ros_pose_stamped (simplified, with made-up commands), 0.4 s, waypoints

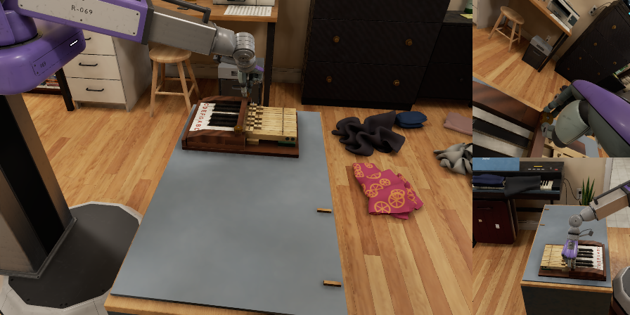R 600 348 101, -1 0 -100, 16 99 0, 16, tips 14 31 122, 24 61 123, 6 62 122, -8 28 67, -17 30 58. Base. Camera 698 -758 663, -9 79 -61, 99 12 0
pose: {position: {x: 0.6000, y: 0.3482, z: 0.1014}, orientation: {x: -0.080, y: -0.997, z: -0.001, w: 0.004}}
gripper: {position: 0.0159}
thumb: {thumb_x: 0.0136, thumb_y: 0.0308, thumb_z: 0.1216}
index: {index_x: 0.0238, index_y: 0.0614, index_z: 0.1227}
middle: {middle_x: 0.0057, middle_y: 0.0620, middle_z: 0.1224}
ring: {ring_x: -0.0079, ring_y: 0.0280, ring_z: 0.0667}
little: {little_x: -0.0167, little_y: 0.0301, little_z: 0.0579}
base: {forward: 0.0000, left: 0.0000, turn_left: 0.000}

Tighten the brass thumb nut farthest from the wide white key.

pose: {position: {x: 0.5997, y: 0.3480, z: 0.1019}, orientation: {x: -0.442, y: -0.897, z: 0.002, w: -0.001}}
gripper: {position: 0.0014}
thumb: {thumb_x: 0.0165, thumb_y: 0.0462, thumb_z: 0.1163}
index: {index_x: 0.0219, index_y: 0.0527, index_z: 0.1209}
middle: {middle_x: 0.0057, middle_y: 0.0557, middle_z: 0.1201}
ring: {ring_x: -0.0079, ring_y: 0.0292, ring_z: 0.0627}
little: {little_x: -0.0162, little_y: 0.0302, little_z: 0.0580}
